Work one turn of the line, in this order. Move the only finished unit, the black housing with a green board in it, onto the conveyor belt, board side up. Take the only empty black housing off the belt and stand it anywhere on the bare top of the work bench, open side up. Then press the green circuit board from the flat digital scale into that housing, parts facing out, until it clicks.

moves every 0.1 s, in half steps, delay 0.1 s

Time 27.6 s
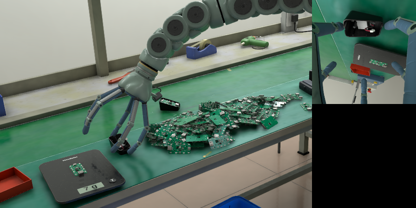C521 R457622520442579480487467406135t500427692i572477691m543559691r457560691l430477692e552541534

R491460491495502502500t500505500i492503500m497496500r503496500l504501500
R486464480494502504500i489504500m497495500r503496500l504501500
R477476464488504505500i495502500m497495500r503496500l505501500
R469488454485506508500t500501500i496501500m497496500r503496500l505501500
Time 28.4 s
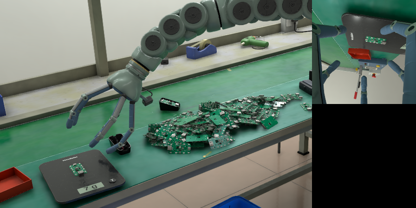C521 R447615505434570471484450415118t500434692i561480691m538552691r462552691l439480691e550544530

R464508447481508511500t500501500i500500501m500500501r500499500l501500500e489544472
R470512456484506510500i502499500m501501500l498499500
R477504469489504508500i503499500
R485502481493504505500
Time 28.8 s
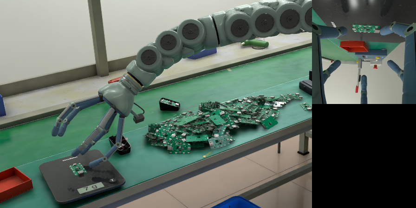C521 R440617494428561467484439423115t500436692i560480691m537551692r463551691l440481692e547554525

hold
R498502499t500501500
hold
hold
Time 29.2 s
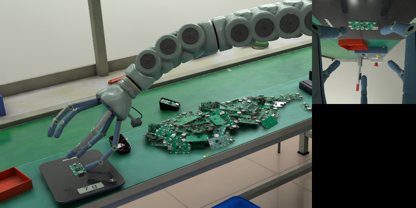C521 R438617492427559466484437424115t500436692i560480691m537551691r463551691l439480691e547557524

hold
R497500496497500501500
R494502495
R489508495499498502500
R489510495499498502500
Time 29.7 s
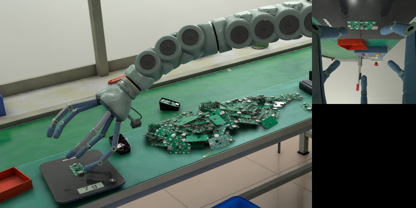C521 R438617492426558466484436425115t500437692i560480691m537551691r463551691l439480691e546558524

R490512497
R496514496499500502500
R496514498
R498510499
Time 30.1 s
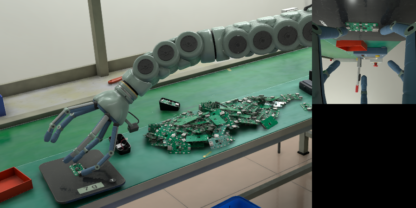C521 R436619491426558465485435425115t500437692i560480691m537551691r463551691l439480691e546564523

R498508499
hold
R500506500t500499500i503499500
Rt500501500i497501500m498497500r502498500l503501500
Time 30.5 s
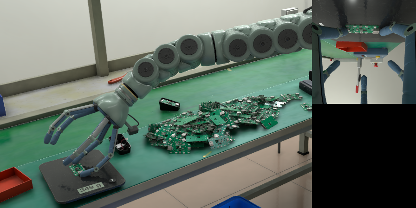C521 R436620491426557465485435425114t500438692i558481691m537551691r463551691l439480691e545566523

Rt500507500i492503500m495493500r505493500l508503500
Rt500511500i488504500m493490500r507490500l511504500
Rt500509500i500500501m493490500r507490500l511504500
Rt500502500i496501500m499498500r501498500l502501500
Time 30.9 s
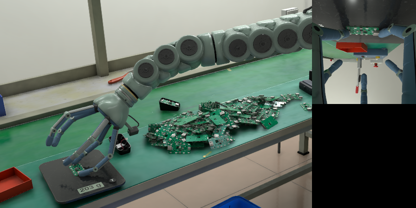C521 R436621491426557465485435425100t500442692i554483691m532545691r468545691l447483691e546566523

Rt500505499i491503499m498498499r502498499l503501499
hold
R498498499m499498500r501498500l502501500
R500492500
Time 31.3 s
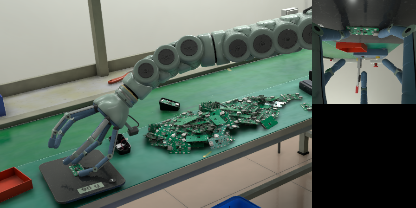C521 R436621491426557465485435425092t500442691i553483691m529540690r471540691l453485691e546566523

R500484500
R500476500
R500472500
R500472500
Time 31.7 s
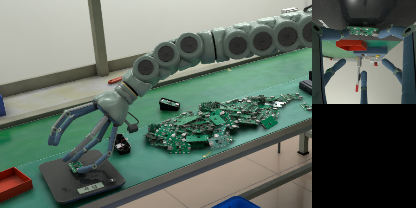C521 R436618490426557465485435425091t500442691i552483691m528539691r471539691l453485691e546564523

R499480502
R500490500i494501500
hold
hold
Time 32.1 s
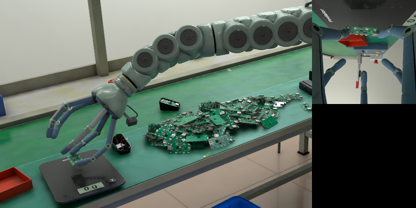C521 R436614491426557465485435425091t500442691i552483691m528539691r471539691l453485691e546560523

Ri493501500
Ri493501500
Ri493501500
R503500504501500498500i493501500
R507500508504500497500i493500500
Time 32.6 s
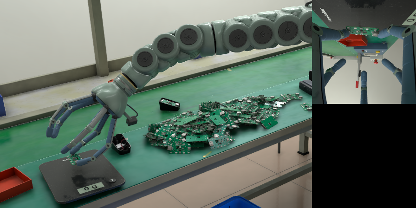C521 R436614490426557465485435425091t500442691i552483691m528539691r471539691l453485691e546560523

R513502515510498494500i493500499
R521504526516498490500i493500499
R527500536520498486500i493500499
R533498541526498484500i493500500
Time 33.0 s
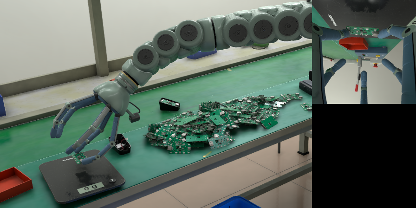C521 R438615494429562468483441421091t500442691i552483691m528539691r471539691l453485691e546555523

R539508544529498481500i493500500
R541508547531498477500i493500500
R541504547531498477500i493500500
R541506549533500478500i493500500
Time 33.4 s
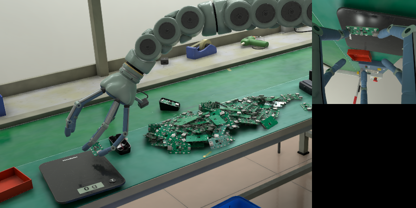C521 R447616504438576480479459411091t500442691i552483691m528539691r472539691l453485691e547545521

R538506545529500481500i493500500
R531506537526498484500i493500500
R523504531520498487500i493500500
R515502519513500491500i493499499
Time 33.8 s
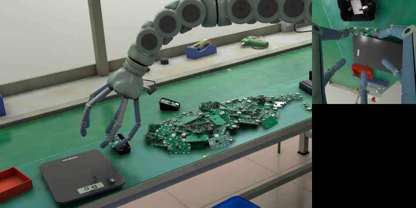C521 R455618514448585496476481405091t500442691i552483692m528539691r472539691l453485691e547541518

R511504510508500493500i494499499
Ri494499499
Ri494499500
Ri494499500
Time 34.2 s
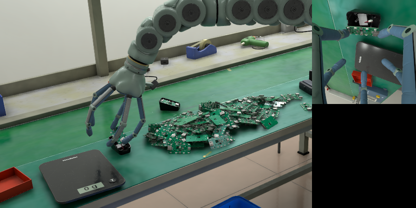C521 R457619518452588502476488404091t500442691i553483691m528539691r472539691l453485691e547542517

Ri494499500
Ri493499500
R500502500i493499500
R500506500i493499500
R497512501i493499500
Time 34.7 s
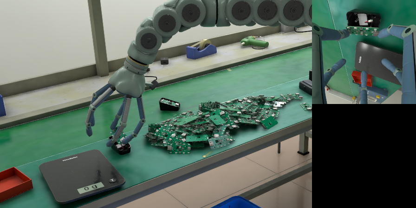C521 R457619518452588502476489404091t500442691i553483691m528539691r472539691l453485691e547542517

R496516503i493499500
R497516505i493499500
R498514504i493499500
R498512504i493499499
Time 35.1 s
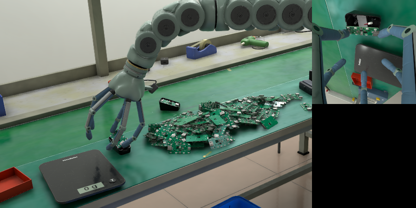C521 R457622518452588502476489404091t500442691i553483692m528539691r472539691l453485691e546545518

R499510502t500504500i495499500
Rt500501500i498500500
R498500499t500499500i501500500
R498498499t500499500i501500500m501501500r499501500l498499500
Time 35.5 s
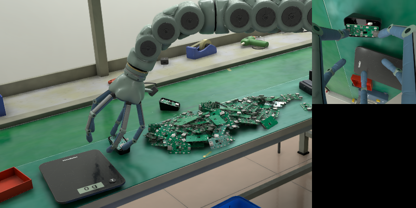C521 R457624519452588502476489404091t500442691i553483691m528539691r472539691l453485691e546547518

Rt500498500i502499500m502502500r498502500l497499500
Rt500498500i503499500m502503500r498503500l497499500
Rt500495500i506498500m505506500r495506500l493498500
Ri504499500m507509500r493509500l490497500
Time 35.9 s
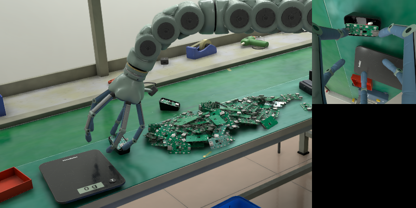C521 R456623518452588502476489404096t500439691i555482691m530541691r470541691l451484691e546547518

Rt500499500
Rt500502500
hold
R500498500
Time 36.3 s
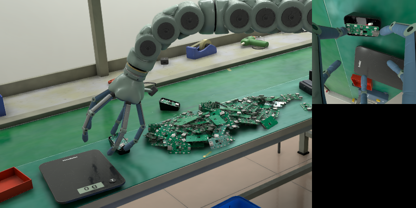C521 R456623518452588502476489404112t500437691i559481691m536550691r464550691l441481691e546547518

R501496498
R501492498
R502488496t500503500i497501500m498497500r502497500l503501500
R504482497t500506500i495502500m497496500r503495500l505502500
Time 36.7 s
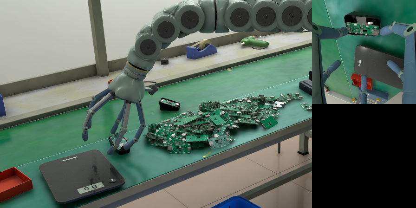C521 R457622518452588502476489404112t500438691i559481691m536550691r464550691l441481691e546546518

R508480502501502498500
R513486513501506494500t500504500i494502500m496495500r504495500l506502500
R520498523503508490500t500501500i499500500m499499500r500499500l501500500
R520504523503506490500
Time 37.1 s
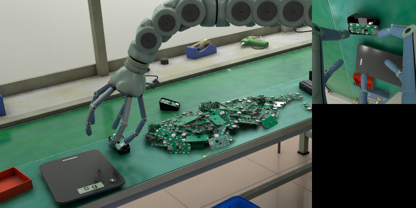C521 R459619520454589503473490404098t500444691i552483691m532544691r468544691l448483691e547542517

R514502518501504494500
R506502510
R503502504501502498500
hold
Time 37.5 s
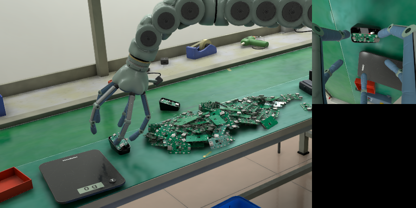C521 R461620523458590505470491405100t500444691i553483691m533545691r467545691l447483691e547542519

hold
hold
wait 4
Rt500505500i495502500m497496500r503496500l505502500
hold
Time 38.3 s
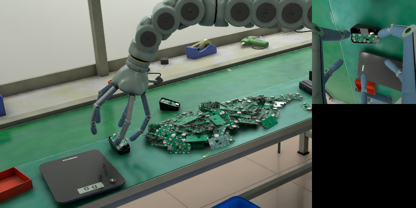C521 R462620523458591506470492405099t500444691i553483691m533545691r467545691l447483691e547543518

Rt500505500i495502500m497496500r503496500l505502500
R501502503t500505500i495502500m497496500r503496500l505502500
R503502504501500498500t500505500i495502500m497496500r503496500
R503502504501502498500t500505500i495502500m497496500r503496500l505501500
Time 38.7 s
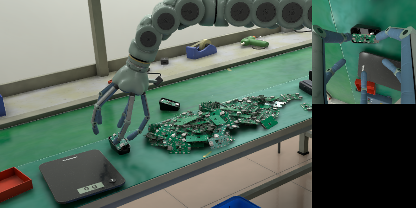C521 R462620523458591506470492405085t500452691i546485691m529539691r471539691l454485691e547543518

R501502503t500505500i495502500m497496500r503496500l504501500
R501500503500502500500t500505500i495502500m497496500r503496500l504501500
R503500504t500505500i495502500m497496500r503496500l504501500
R503502504499502497500t500505500i495502500m497497500r503496500l504501500
